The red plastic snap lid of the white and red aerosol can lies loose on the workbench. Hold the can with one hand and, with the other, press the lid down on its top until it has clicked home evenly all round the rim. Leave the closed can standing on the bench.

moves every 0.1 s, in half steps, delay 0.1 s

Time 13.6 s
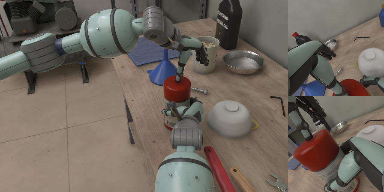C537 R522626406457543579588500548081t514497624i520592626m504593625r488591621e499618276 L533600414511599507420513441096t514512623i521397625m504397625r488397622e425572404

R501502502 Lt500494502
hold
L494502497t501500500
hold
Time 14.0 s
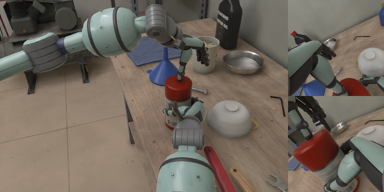C537 R523626406457543579588499548081t516498624i521593626m504593625r488591621e499618275 L534600415510599506420512441095t515507625i521397625m504397625r488397622e425571403

hold
Rt500510501i500496500m500498500 L496496498t500501500
Rt500502500i500499500m500499500r500499500 L495486496
Rt500499500i500501500m500501500r500501500 L494472494
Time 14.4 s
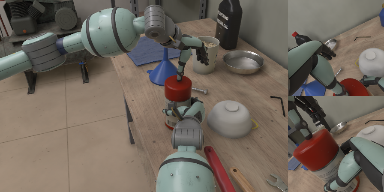C537 R523626406457543579588500548081t516497624i521593626m504593625r488591621e499618275 L534599415511599507420513441096t515509624i521397625m504397625r488397622e425571404

L491460492
Rt500499500i500501500m500502500r500502500 L488458491
Ri500501500 L486460492
Rt500496500i500504500m500504500r500504500 L485460490
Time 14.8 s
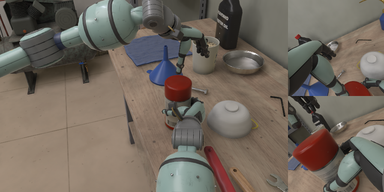C537 R523626406457543579588500548085t516495624i521595626m504595625r488593621e499618275 L532589414511599507420514441096t515509624i521397625m504397625r488397622e425567403

R495498496t500494500i500507500m500509500r500509500 L482462489
R500490484t500493499i500509499m500511500r500511500 L480464486
R508482470m500508500r500508500 L479464484
R518472455i500503499r500506500 L479468484
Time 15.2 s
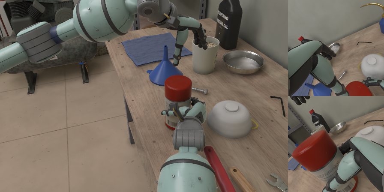C537 R524625403457543579588500548096t516488623i521604625m504606625r488604621e500617273 L530582412511599508420514441096t515509624i521397625m504397625r488397622e424563404

R527464443 L479476484
R528460437 L481482488
R526460441 L485488490
R520464451 L490494494
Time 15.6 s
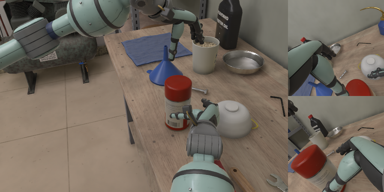C537 R531617391457543579588500548096t516488623i521604625m504606625r488607621e503612261 L527578410511599508420514441096t515509624i521397625m504397625r488397622e422562405

R514470464
R507482480
hold
hold
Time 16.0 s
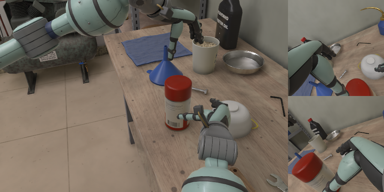C537 R534613386457543579588500548096t516488623i521604625m504606625r488607621e504609258 L527578410511599507420513441096t515509624i521397625m504397625r488397622e422561405

hold
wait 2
R495500499
hold
hold
